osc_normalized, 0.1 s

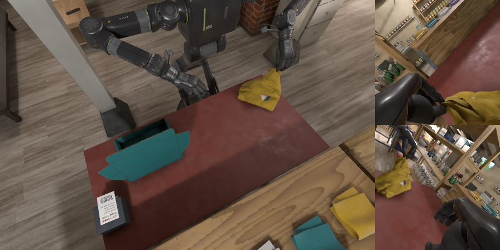R 331 -245 233, 20 24 -95, 61 73 31, 47, tips 16 16 124, 21 78 125, 4 78 126, -13 78 122, -28 80 109. L 366 212 197, 18 -6 -98, -93 33 -19, 0, tips 16 -37 125, 22 -53 126, 2 -49 126, -13 -47 121, -27 -49 110. Base. Camera 826 -492 932, -45 17 -88, 44 90 -5

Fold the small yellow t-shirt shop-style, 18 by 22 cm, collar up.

[0.000, 0.000, 0.000, 0.000, 0.000, 0.000, 0.02, 0.000, 0.000, 0.000, 0.000, 0.000, 0.000, 0.000, 0.000, 0.000, 0.000, 0.000, 0.000, 0.000, 0.000, 0.000, 0.016, 0.024, 0.078, -0.011, -0.014, 0.000, 1.00, 0.000, 0.000, 0.000, 0.000, 0.000, 0.000, 0.000, 0.000, 0.000, 0.000, 0.000, 0.000, 0.000, 0.000, 0.000, 0.000, 0.000, 0.000]
